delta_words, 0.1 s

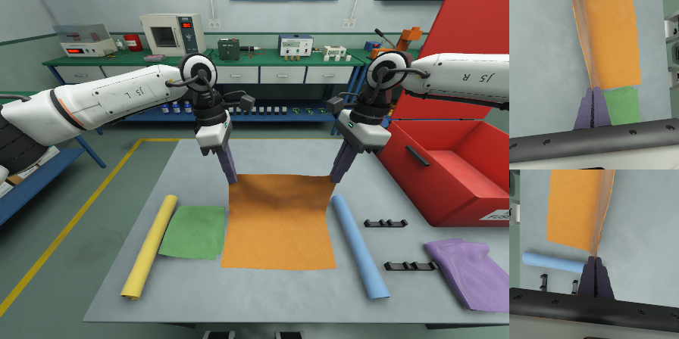R 224 348 319, -9 99 -11, -1 11 99, 2. L -62 349 318, 17 98 -12, -3 -12 -99, 2. Base. Head 0 45. Camera 1304, 0 71 71, 100 0 0

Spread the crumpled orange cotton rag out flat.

R down 32 away 37 tipaway 0 close 2 L right 1 down 33 away 37 tipaway 0 open 1 B500500500
